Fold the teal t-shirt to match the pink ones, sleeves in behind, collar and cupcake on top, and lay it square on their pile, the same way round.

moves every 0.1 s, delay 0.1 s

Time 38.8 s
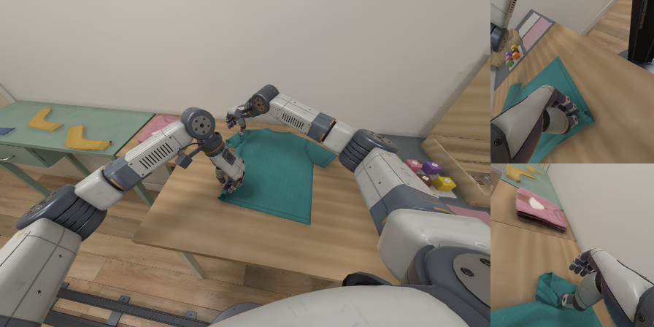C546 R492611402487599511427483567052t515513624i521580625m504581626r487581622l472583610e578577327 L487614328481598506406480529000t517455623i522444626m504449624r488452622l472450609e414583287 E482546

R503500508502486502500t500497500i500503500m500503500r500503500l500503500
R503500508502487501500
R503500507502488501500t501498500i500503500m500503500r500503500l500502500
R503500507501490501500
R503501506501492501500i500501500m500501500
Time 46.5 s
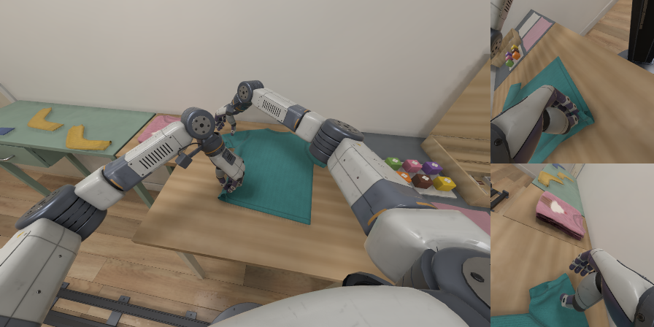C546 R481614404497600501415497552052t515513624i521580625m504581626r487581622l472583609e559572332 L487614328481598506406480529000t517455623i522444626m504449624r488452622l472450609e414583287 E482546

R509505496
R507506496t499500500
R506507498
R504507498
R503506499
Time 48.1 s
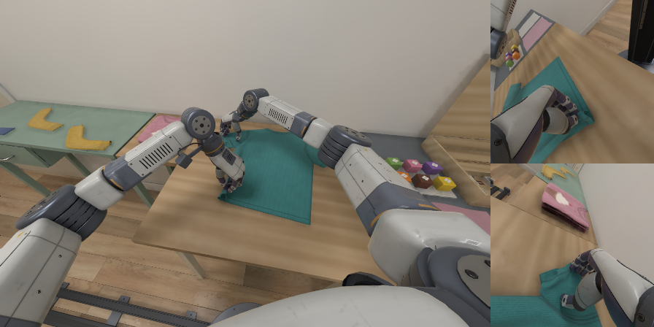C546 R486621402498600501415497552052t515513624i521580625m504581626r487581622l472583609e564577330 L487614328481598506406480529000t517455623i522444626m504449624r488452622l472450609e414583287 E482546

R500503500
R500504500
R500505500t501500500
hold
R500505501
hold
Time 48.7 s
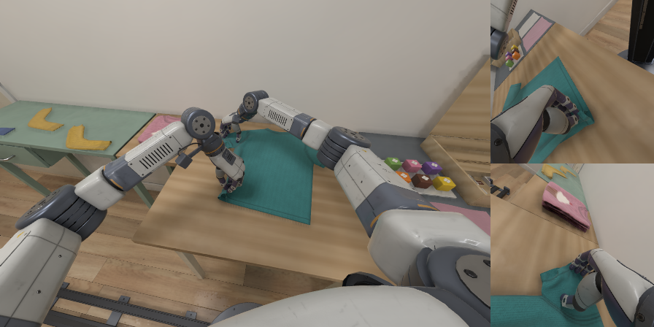C546 R486622402498600501415497552052t514513624i521580625m504581626r487581622l472583609e564577331 L487614328481598506406480529000t517455623i522444627m504449624r488452622l472450609e414583287 E482546

R500505500
Rm500499500r500495500l500495500
Rt501508500i500496500m500498500r500493500l500494500
R502505499t501514498i500493499m500496499
Rt501519497i500491499m500495499l500497500
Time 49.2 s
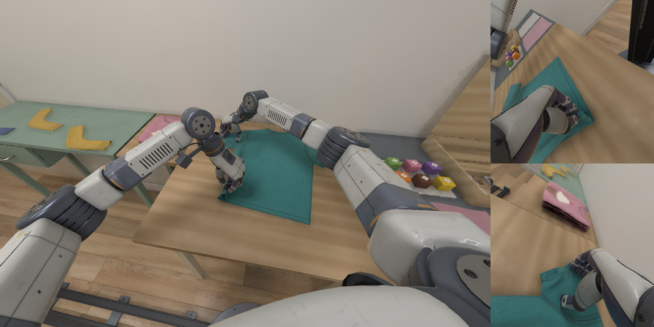C546 R486622402498600501415498552049t515515624i521578625m504579625r487576622l472578609e564577331 L487614328481598506406480529000t517455623i522444627m504449624r488452622l472450609e414583287 E482546

R502505499t501517497i500491499m500494499r500497500l500497500
R502504499t501512498i500493499m500494499r500496500l500495500
Rt500507499i500493499m500494500r500494500l500494500 L500500500
R503504499t500503500m500495500r500494500l500494500
R503504499t500500501i500497500r500495500
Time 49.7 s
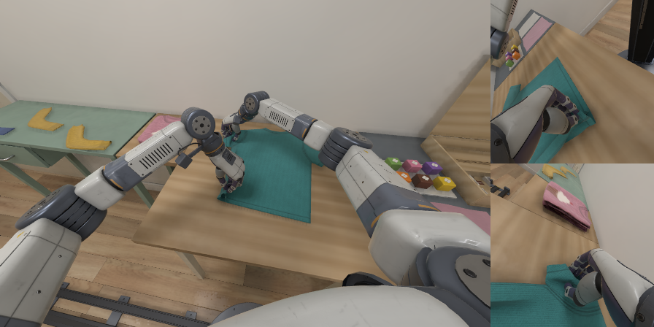C546 R486622401497600501415497552018t516535621i521566624m504571624r487570622l472571609e565577330 L488614328481598506406480529000t517455623i522444626m504449624r488452622l472450609e414583287 E482546

R503505499t500499501m500497500r500496500l500496500
R503505499r500497500l500497500
R503505499i500499501m500498501r500497500l500497500
R503506499t500500501i500498500m500498500l500498500
R503506498t500505499i500495499m500496500r500498500l500498500
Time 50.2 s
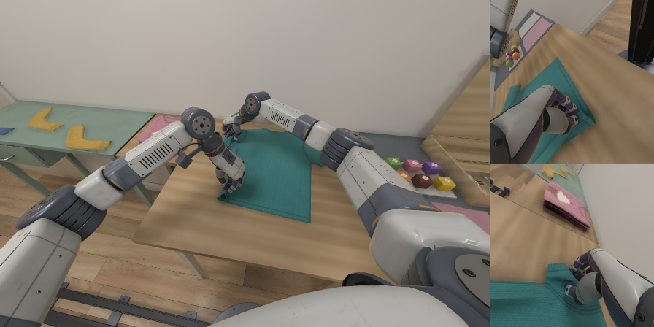C546 R487622401497600502415496552015t516536622i521565624m504567624r487564622l472566609e566578330 L488614328481598506406480529000t517455623i522444626m504449624r488452622l472450609e414583287 E482546

R504506498t500507498i500494499r500498500l500498500
Rt500507498i500494499m500496500r500498500l500498500
R503505499t500506499m500497500r500498500l500498500
R503506499t500504499i500496500m500497500r500498500l500498500
R504506499t500505499m500497500r500497500l500497500
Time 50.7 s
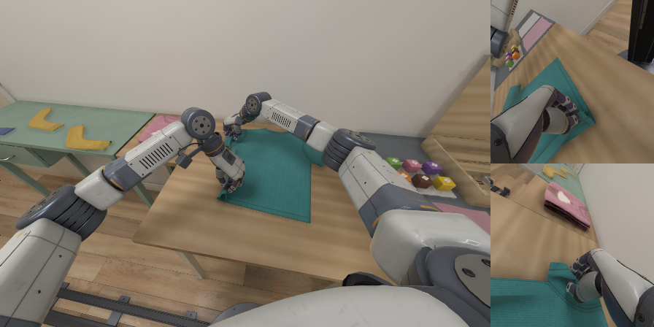C546 R488623400497600502415496552003t516542621i521559623m504562624r487561622l472563609e568578330 L488614328481598506406480529000t517455623i522444626m504449624r488452622l472450609e414583287 E482546

R504506498i500495499
R504506498t500506498i499494499m500497500r500497500l500497500
R504506498
R504506499t501506498m500497500r500498500l500498500
R505507499t501507498i500493498r500498500l500498500
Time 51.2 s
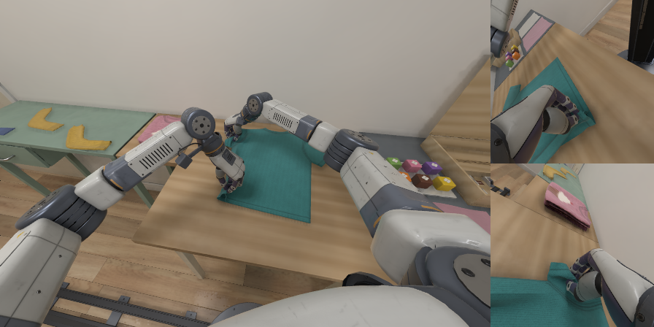C546 R489622400497600502415496552001t516542621i520559625m504559624r487557622l472559609e569578330 L488614328481598506406480529000t517455623i522444626m504449624r488452622l472450609e414583287 E482546

R505506498m500497499
Rt501508497i500492498
Rm500497499r500499500l500499500
Rt501508497r500499500
Rl500499500
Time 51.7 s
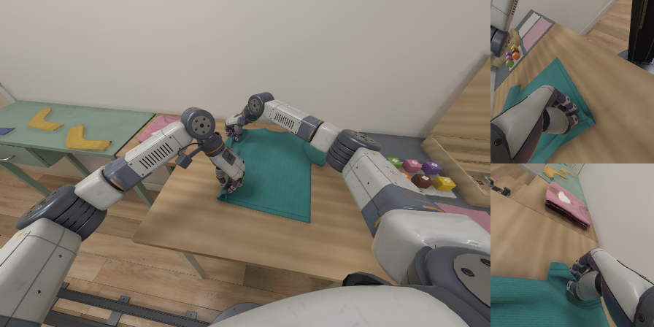C546 R490622399497600502415496552000t516542622i521558625m504557624r487554622l472556609e570578329 L488614328481598506406480529000t517455623i522444626m504449624r488452622l472450609e414583287 E482546

Ri500492497m500497499r500499500l500499500
Rt501509496r500499500
hold
Rt501509497
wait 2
R502504500
R502501499500500500500l500499500
R503499499 L500500501500500501500
R503496499500500501500r500499500
R503492500500500501500
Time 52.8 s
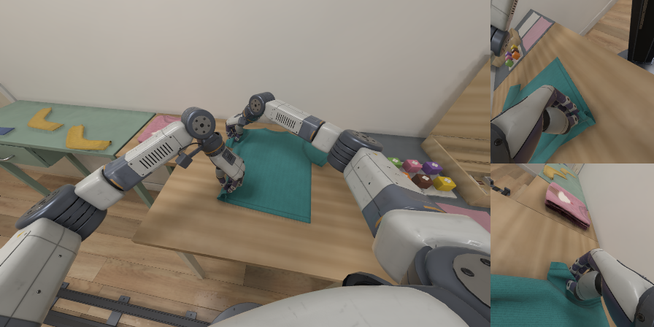C546 R491622399496600502415496552000t516543622i521558625m504557624r487554622l472555609e571578329 L488614328480598506406479529000t517455623i522444626m504449624r488452622l472450609e414582287 E482546

R503490499500500502500
R503489499501500502500t501509496 L501500499500500501500
R504490499501500502500
R506489499501500502500 L502499500501500501500
R507489498500500503500
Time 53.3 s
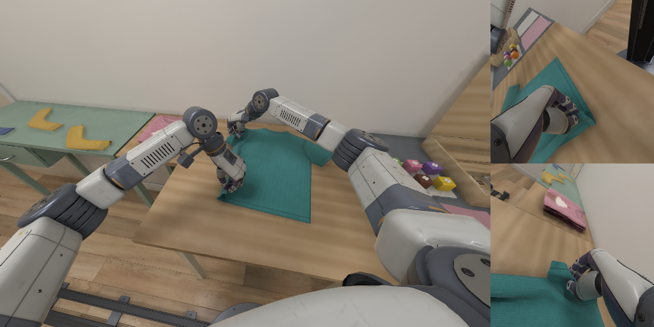C546 R492617399493600503415492552000t516543622i521558625m504556624r487553622l472555609e575577328 L488614328479598506407478529000t517455623i522444627m504449624r488452622l472450609e415582287 E482546

R508488498500499503500 L501500500500500501500
R510488498501500503500 L501500499500500501500
R511487497501500503500 L501500499500500502500
R512488496501500504500 L502499499501500502500
R513490496501500504500 L502499500501500502500
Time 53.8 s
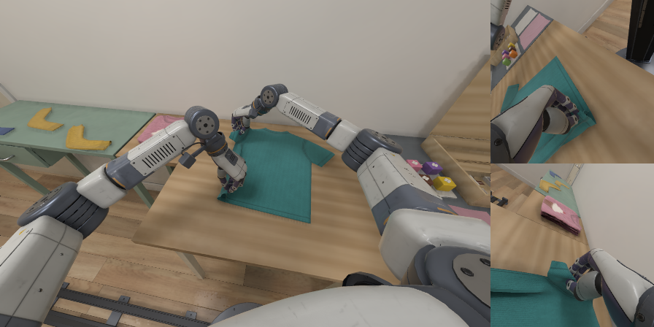C546 R497610397487599504415487552000t516543622i521558625m504556624r487553622l472555609e581576327 L488613328477597507407476528000t517455623i522444626m504449624r488452622l472450609e415581288 E482546

R514492496501500504500 L503499500501500502500
R514493497500500503500 L503499499501500503500
R513493496500500503500 L503499499501500503500
R513494496501500504500 L503500499501500503500
R513495496501500504500 L503500499
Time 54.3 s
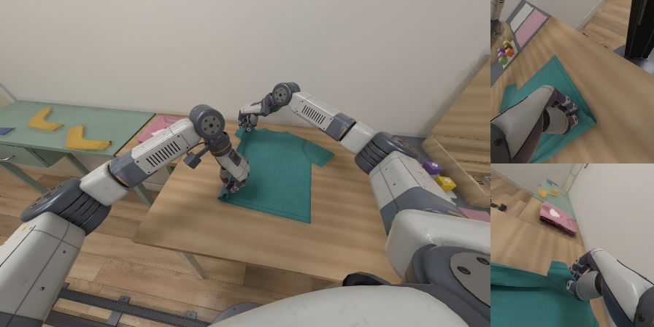C546 R503607395481598506417481552000t516543622i522558625m504557624r487553622l472555609e589577323 L490613328473596508408471528000t517455623i522444627m504449624r488452622l472450609e417580289 E482546

R514496497501500504500 L504500499500500502500
R513496497 L504499499500500502500
R512498497501500503500 L503500499500500503500
R511499497 L503500499501500502500
R510499498500500502500 L503500499
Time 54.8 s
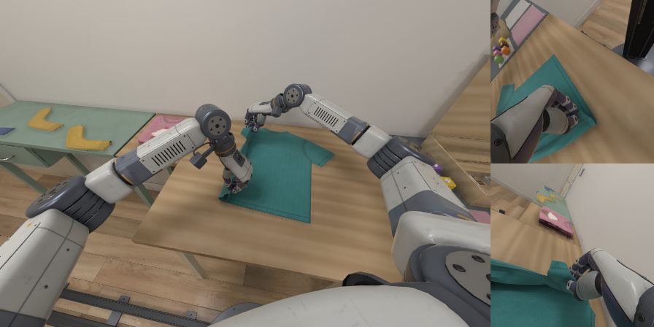C546 R510605394476597508418476551000t516543622i522558625m504557624r487553622l472555609e595578320 L491613327469595509410468528000t517455623i522444627m504449624r488452622l472450609e419579290 E482546

R508498498500500502500 L502499500501500501500
R505499498 L501499500
R502500499
hold
hold
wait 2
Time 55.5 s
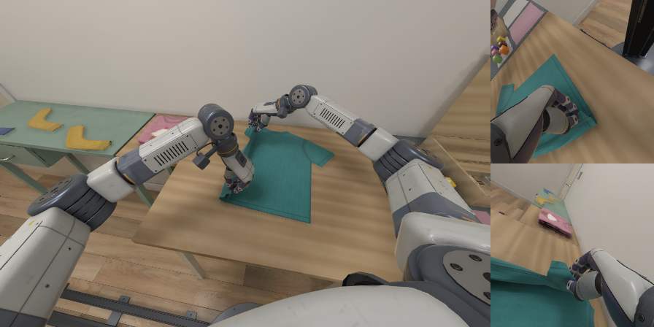C546 R512605393475596507418474551000t516543622i522558625m504557624r487553622l472555609e597578318 L492613327468594509410467528000t517455623i522444627m504449624r488452622l472450609e420578291 E482546

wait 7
R502501499 L502500499
R504501499500500501500 L504500499500500501500
R506501499e507498496 L506501498
R507501499501500502500 L506501498500500501500
R507501498 L507501498500500501500
R507502497 L508500498500500502500
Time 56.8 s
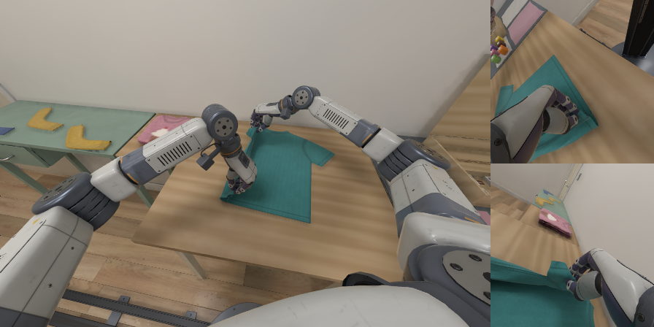C546 R514605393473596508419472551000t516543622i522558625m504557624r487553622l472555609e600578317 L494613326467594510410466528000t517455623i522444627m504449624r488452622l472450609e422578291 E482546

R508503497500500501500 L508500497501500502500
R509504498500500502500 L509501497
R508503498 L509501497501500501500
R508503498501500502500 L509501497500500502500
R508504498501500502500 L508501497500500502500
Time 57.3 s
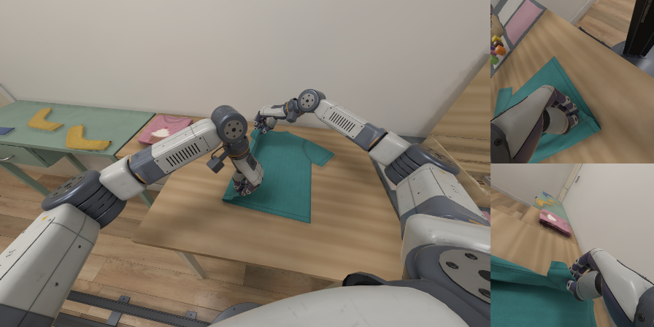C546 R518606391470595509419470551000t516543622i522558625m504557624r487553622l472555609e604578314 L498613325464593510411463527000t517455623i522444627m504449624r488452622l472450609e426577293 E482546

R508505498500500502500 L509502497500500502500
R507504498500500502500 L509502498501500502500e507494503
R507505498501500502500 L509502498501500502500e507490504
R507505498501500502500 L509501498501500502500e504489503
R507506498500500502500 L508502497e506490504
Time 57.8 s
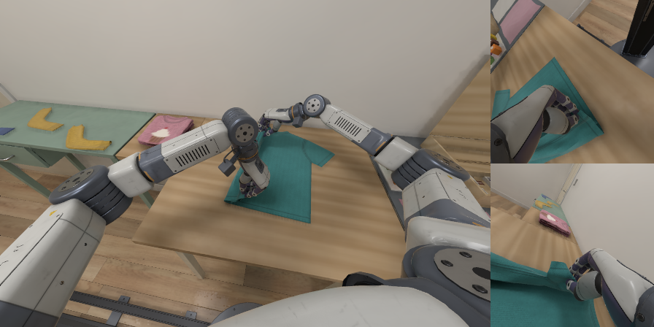C546 R522609391467594510420467551000t516543622i522558625m504557624r487553622l472555609e607580311 L503614324461591511413459527000t517455623i522444627m504449624r488452622l472450609e429575294 E482546

R506507498500500502500 L508503498500500502500e505490503
R505507499 L507503498e505490503
R505507498501500502500 L507503498501500502500e506490503
R505507499 L507503498e506491503
R505508498500500502500 L506503498e506491503
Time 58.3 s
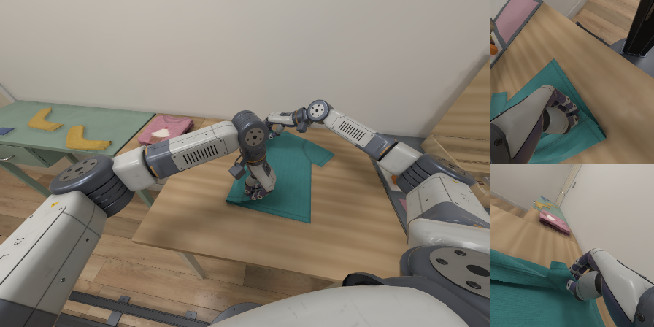C546 R524613390464593511422464550000t516543622i522558625m504557624r487553622l472555609e609581308 L506616323458590512414456526000t517455623i522443627m504449624r488452622l472450609e432570296 E482546

R504507499 L506503498500500501500e504491502
R503506499500500501500 L505503499e504490502
R503506499501500501500 L504503499500500501500e505492502
R503505500 L503503499500500501500
R502505500500500501500 L503502499
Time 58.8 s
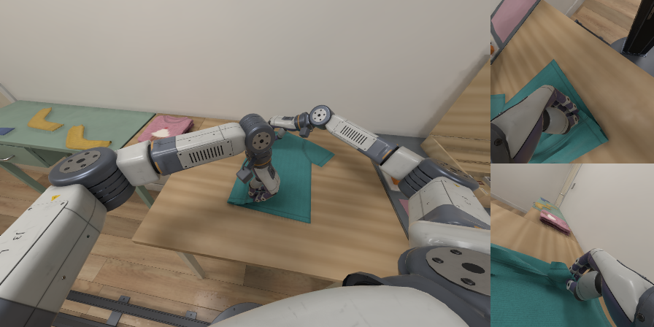C546 R526616389462592511422462550000t516543622i522558625m504556624r487553622l472555609e610583307 L508617322456589512415455526000t517455623i522443627m504449624r488452622l472450609e434566297 E482546

hold
hold
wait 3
R500501500500500499500 L501501499
R499502500500500498500 L502502499
R499502500499500497500 L503503498
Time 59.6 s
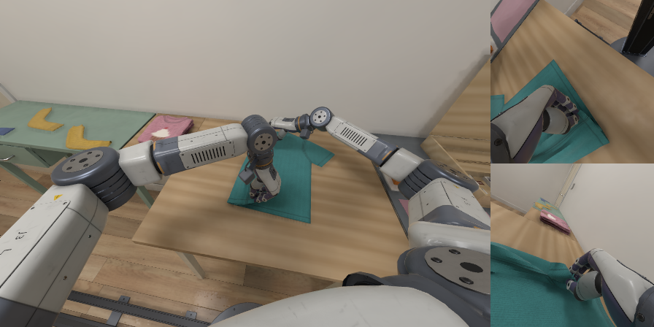C546 R526616389463592511422462550000t516543622i522558625m504556624r487553622l472555609e610583307 L509617322456589512415455526000t517455623i522443627m504449624r488452622l472450609e435566297 E482546

R498503500499500496500 L503502498
R499503500499500495500 L503502498
R498503500499500495500 L503502498
R499503500498500495500 L503503498
R499504500498500495500 L504503498
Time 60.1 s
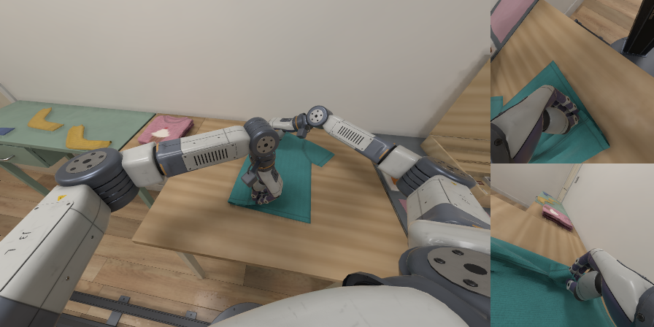C546 R525618389469595509420469551000t516543622i522558625m504556624r487553622l472555609e608582309 L510619321456589512415454526000t517455623i522443627m504449624r488452622l472450609e436567297 E482546

R499502500499500496500
R499502500500500497500 L502502499
R501502499t500505499i499494499m500498500r500502500l500502500 L501501500t499497499i499507497m500499500r499498500l500497500
R503501499t499496501i499499500m500502501r500506500l500506500 Lt498505500i499501498m500495500r499492500l499493500
R504500499t499490502i500503500m500505501r500508500l499508500 Lt498512502i499496499m500491501r500491500l499488501
